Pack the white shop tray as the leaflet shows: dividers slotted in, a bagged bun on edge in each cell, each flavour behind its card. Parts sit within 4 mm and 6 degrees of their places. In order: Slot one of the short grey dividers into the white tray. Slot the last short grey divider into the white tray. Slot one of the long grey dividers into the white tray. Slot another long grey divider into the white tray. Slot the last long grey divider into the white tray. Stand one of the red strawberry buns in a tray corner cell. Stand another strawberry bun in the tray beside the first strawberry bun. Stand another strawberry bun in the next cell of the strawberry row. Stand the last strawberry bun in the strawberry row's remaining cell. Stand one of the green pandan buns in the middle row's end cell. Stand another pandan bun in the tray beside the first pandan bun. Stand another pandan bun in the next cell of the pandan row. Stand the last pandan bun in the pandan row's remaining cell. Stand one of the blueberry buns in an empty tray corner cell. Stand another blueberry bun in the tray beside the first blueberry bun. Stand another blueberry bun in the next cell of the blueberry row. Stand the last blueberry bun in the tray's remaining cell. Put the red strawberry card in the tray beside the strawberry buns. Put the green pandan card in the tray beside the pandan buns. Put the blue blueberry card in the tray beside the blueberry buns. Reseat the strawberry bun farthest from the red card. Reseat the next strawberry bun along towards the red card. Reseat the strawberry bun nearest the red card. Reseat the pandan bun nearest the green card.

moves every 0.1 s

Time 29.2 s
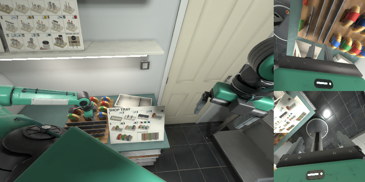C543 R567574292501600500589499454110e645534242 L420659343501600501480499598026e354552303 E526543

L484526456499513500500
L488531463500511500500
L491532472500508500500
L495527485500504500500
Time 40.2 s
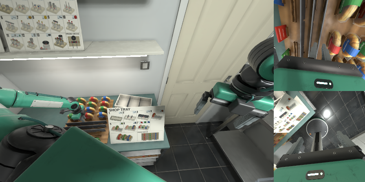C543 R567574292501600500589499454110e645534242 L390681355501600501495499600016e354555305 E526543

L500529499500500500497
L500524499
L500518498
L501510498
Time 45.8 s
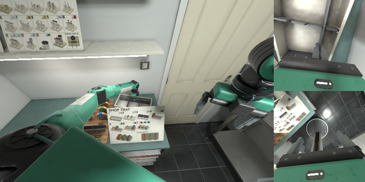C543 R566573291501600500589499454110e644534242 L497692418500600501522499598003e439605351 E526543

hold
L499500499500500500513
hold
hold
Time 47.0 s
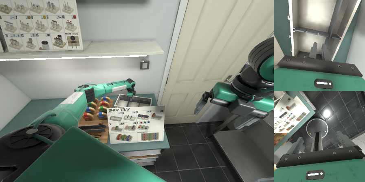C543 R566574291500600500589500454110e644534241 L486682410500600501519499598016e422600350 E526543

L457487469500497499500
L457487468499497499500e450486485
L458487469499497500500
L457487468499497500503
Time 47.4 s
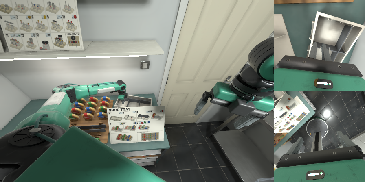C543 R566573291501600500589499454110e644534242 L467677398500600501515499599016e399594344 E526543

L457488468500497500500
L456488468500497500503
L457488468499497500500
L457488469499496500503
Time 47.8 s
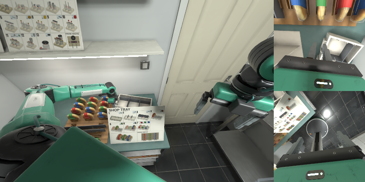C543 R567573291501600500589499454110e644534242 L448672385501600501510499599023e379585333 E526543

L457488469
L457488468500497500500
L457488468500496500500
L458488468499497500503
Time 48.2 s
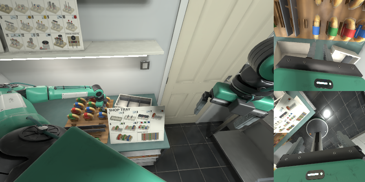C543 R567573291501600500589499454110e644534242 L429667372501600502505498600026e364572320 E526543

L458488469499497500500
L458490469500497500500
L457492468500497500500
L457497467500497500500
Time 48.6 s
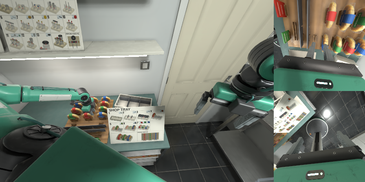C543 R567573292501600500589499454110e645534242 L412664361501600502501498600026e355556307 E526543

L459504468500497500500e490473474
L461511469499497500500
L465518473499497500500
L474522479500498500500
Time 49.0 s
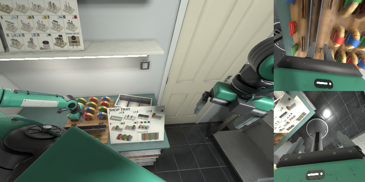C543 R567573292501600500589499454110e645534242 L393670348501600501496499600026e352547299 E526543

L485521487
L494515493
L499506497
hold
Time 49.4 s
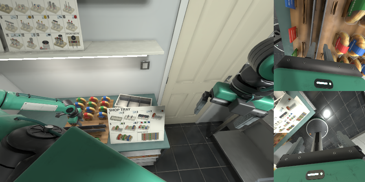C543 R567573292501600500589499454110e645534242 L390676346501600501496499600026e353548299 E526543

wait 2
L500499499
hold
L500499498
hold
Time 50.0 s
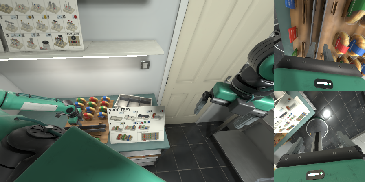C543 R567573292501600500589499454110e645534242 L390676346501600501496499600026e353548299 E526543

hold
hold
L501510499500499500495
L501522500500499501490
L501528500
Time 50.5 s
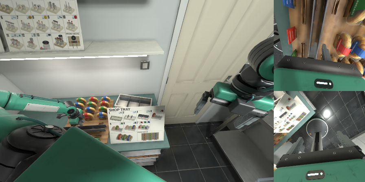C543 R567573292501600500589499454110e645534242 L390681346500600501495499600016e353551302 E526543

L501528499500500500497
L501525499
L500519499
L500510499
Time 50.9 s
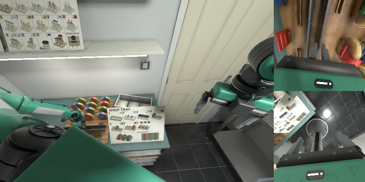C543 R567573292501600500589499454110e645534242 L390692346501600501495499600013e355559307 E526543

L501502498
hold
L500498499500500500487
hold
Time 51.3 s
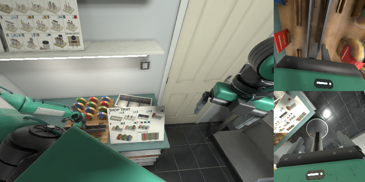C543 R567573292501600500589499454110e645534242 L390693346501600501495499600010e355559308 E526543

hold
hold
L500497499
L500488499
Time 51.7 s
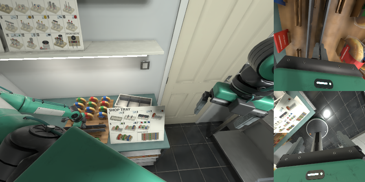C543 R567573292501600500589499454110e645534242 L390692346501600501495499600003e356559307 E526543

L501476499
L503463503
L505454508
L509454518500501500500
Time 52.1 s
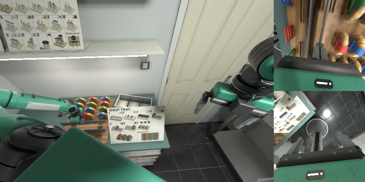C543 R567573292501600500589499454110e645534242 L392676349500600501495499600003e353550302 E526543

L512459529500502500500
L516469540500503500500
L519479546500503500500
L523486547500503500500
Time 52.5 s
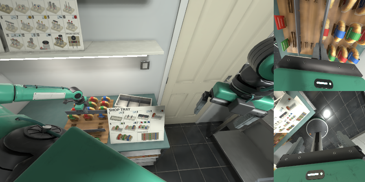C543 R567573292501600500589499454110e645534242 L399664367501600500499500600003e354553304 E526543

L528490546500503500500
L535493541501503501500
L541495534501503501500
L546497529501504500500e523529533
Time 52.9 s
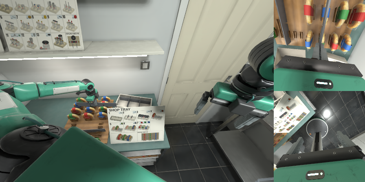C543 R567573292501600500589499454110e645534242 L416661384500600500504500600003e360566315 E526543

L549498526500504500500
L551497523501503500500
L552499519501503500500
L553498517501503500500
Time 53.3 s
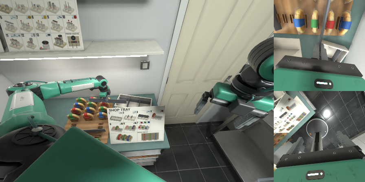C543 R567574291501600500589499454110e644534242 L438661393500600501510499600003e372577328 E526543

L553499516500503500500
L554500514500503500500
L554501514500503500500
L554502514501504500500
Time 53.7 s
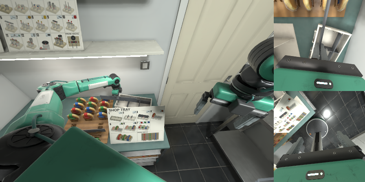C543 R567574291501600500589499454110e644534242 L461662400500600500514500599003e388586340 E526543

L553504513501504500500
L554506513501503500500e548513523
L552510513500503500500e550512520
L548515512500503500500e550513516
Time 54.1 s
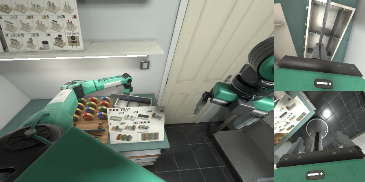C543 R566573291501600500589499454110e644534242 L484666406500600500519500598003e408592349 E526543

L541520509501503500500
L527521506
L512519502
L503511500
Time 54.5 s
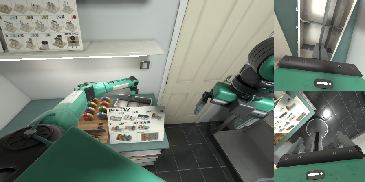C543 R566574291501600500589499454110e644534241 L494674408499600501521500598003e422598351 E526543

hold
hold
hold
L500504498
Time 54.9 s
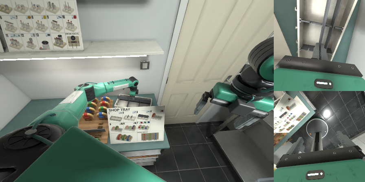C543 R566574291501600500589499454110e644534242 L494675408500600501521499598003e423598351 E526543

L500508498499501499500
L500510499
L499510499
L500511499
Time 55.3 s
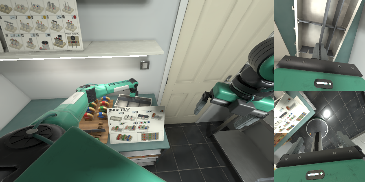C543 R566574291501600500589499454110e644534241 L494681408501600500522500597003e424600350 E526543

L500513499
L500516498
L499518498
L500517499
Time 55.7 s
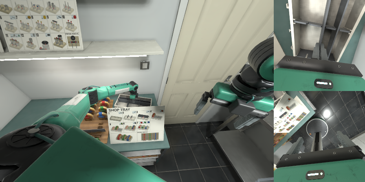C543 R566574291501600500589499454110e644534242 L494688408501600500522500597003e426604349 E526543

L500515499
L500508499
hold
hold
hold
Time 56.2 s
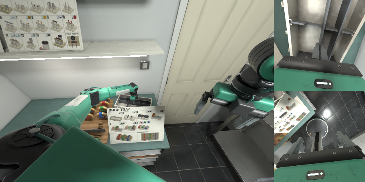C543 R566574291501600500589499454110e644534242 L495692408501600500522500597003e428605349 E526543

L500500499500500500513
hold
hold
hold
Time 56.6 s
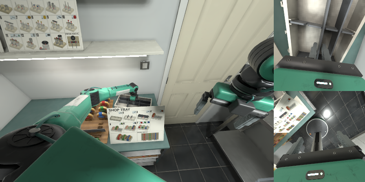C543 R566574291501600500589499454110e644534242 L495692408501600500522500597016e428606349 E526543

L499493498
L499484498
L496480497
L489483493500499500500e485490501
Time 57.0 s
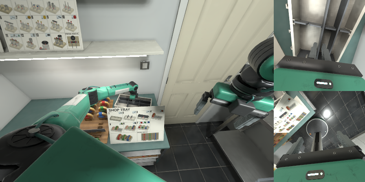C543 R566574291501600500589499454110e644534242 L494687408501600500522500597016e425604349 E526543

L478485487
L467485480500498500500
L459485475500497500500
L456484473500497500500
